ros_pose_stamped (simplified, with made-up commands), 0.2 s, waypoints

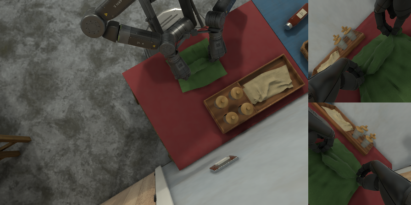R 278 -318 829, -2 0 -100, 100 -1 -2, 0, tips 18 54 122, 24 67 125, 6 61 125, -10 43 56, -22 42 51. L 310 -140 794, -1 0 -100, -92 38 1, 0, tips 19 -45 123, 23 -58 124, 6 -46 125, -9 -40 60, -21 -40 54. Base. Camera 454 -646 2057, -12 11 -99, 66 75 0
right_pose: {position: {x: 0.2776, y: -0.3179, z: 0.8290}, orientation: {x: -0.710, y: -0.704, z: 0.007, w: 0.009}}
right_gripper: {position: 0.0000}
right_thumb: {thumb_x: 0.0176, thumb_y: 0.0539, thumb_z: 0.1216}
right_index: {index_x: 0.0237, index_y: 0.0672, index_z: 0.1246}
right_middle: {middle_x: 0.0065, middle_y: 0.0611, middle_z: 0.1251}
right_ring: {ring_x: -0.0101, ring_y: 0.0431, ring_z: 0.0560}
right_little: {little_x: -0.0219, little_y: 0.0418, little_z: 0.0512}
left_pose: {position: {x: 0.3102, y: -0.1397, z: 0.7942}, orientation: {x: 0.555, y: -0.832, z: -0.004, w: 0.001}}
left_gripper: {position: 0.0000}
left_thumb: {thumb_x: 0.0188, thumb_y: -0.0448, thumb_z: 0.1231}
left_index: {index_x: 0.0230, index_y: -0.0580, index_z: 0.1239}
left_middle: {middle_x: 0.0055, middle_y: -0.0460, middle_z: 0.1248}
left_ring: {ring_x: -0.0095, ring_y: -0.0400, ring_z: 0.0602}
left_little: {little_x: -0.0208, little_y: -0.0404, little_z: 0.0542}
base: {forward: 0.0000, left: 0.0000, turn_left: 0.000}

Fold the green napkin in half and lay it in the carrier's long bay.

right_pose: {position: {x: 0.2777, y: -0.3178, z: 0.8291}, orientation: {x: -0.710, y: -0.704, z: 0.007, w: 0.009}}
right_thumb: {thumb_x: 0.0174, thumb_y: 0.0687, thumb_z: 0.1137}
right_index: {index_x: 0.0220, index_y: 0.0587, index_z: 0.1226}
right_middle: {middle_x: 0.0061, middle_y: 0.0509, middle_z: 0.1206}
right_ring: {ring_x: -0.0103, ring_y: 0.0433, ring_z: 0.0559}
right_little: {little_x: -0.0214, little_y: 0.0410, little_z: 0.0515}
left_pose: {position: {x: 0.3104, y: -0.1387, z: 0.7929}, orientation: {x: 0.555, y: -0.832, z: -0.004, w: 0.001}}
left_thumb: {thumb_x: 0.0175, thumb_y: -0.0611, thumb_z: 0.1156}
left_index: {index_x: 0.0225, index_y: -0.0546, index_z: 0.1229}
left_middle: {middle_x: 0.0043, middle_y: -0.0361, middle_z: 0.1192}
left_ring: {ring_x: -0.0095, ring_y: -0.0399, ring_z: 0.0581}
left_little: {little_x: -0.0211, little_y: -0.0409, little_z: 0.0529}
base: {forward: 0.0001, left: 0.0001, turn_left: 0.000}
